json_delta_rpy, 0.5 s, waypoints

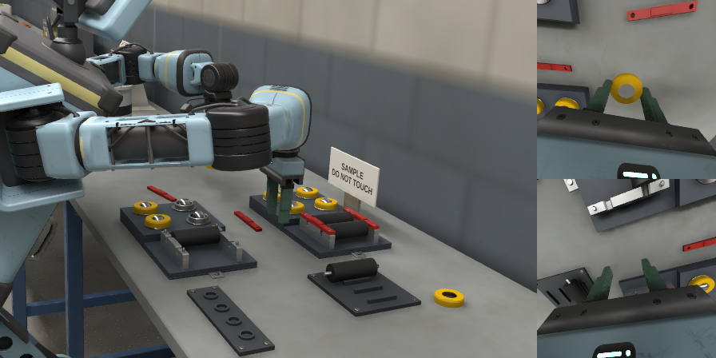R 520 -158 93, -1 0 -100, -9 100 0, 52. L 490 234 96, 0 0 -100, -1 100 0, 52. Base. Camera 53 -1456 564, 31 91 -28, 95 -31 6

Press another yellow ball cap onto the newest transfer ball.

{"right": {"position": {"x": 80.5, "y": -130.3, "z": -4.4}, "rotation": {"roll": 0.1, "pitch": 0.0, "yaw": 2.8}}, "left": {"position": {"x": -95.6, "y": -135.2, "z": -3.2}, "rotation": {"roll": -0.8, "pitch": 0.4, "yaw": 0.0}, "grip": 0.38}, "base": {"forward": 0.0, "left": -0.1, "turn_left": 0.0}}
